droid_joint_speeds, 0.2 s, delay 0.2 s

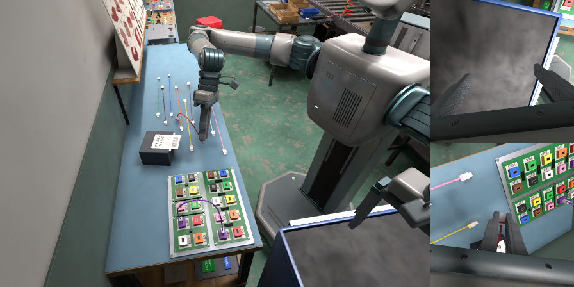R joints 89 52 -78 128 -95 81 -58, 545 -179 928, 28 26 -93, 66 65 38, 13. L joints 128 68 -100 117 -66 106 -130, 453 399 1063, 0 0 -100, 0 -100 0, 128. Torso joints 592. Base. Camera 805 403 1509, -33 -63 -70, -88 47 -1

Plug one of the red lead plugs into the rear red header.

[0.16, -0.70, -0.28, -0.05, -0.57, 0.32, 0.19, 1.00, 0.00, 0.00, 0.00, 0.00, 0.00, 0.00, 0.00, 0.00, 0.000, 0.000, 0.000, 0.00]
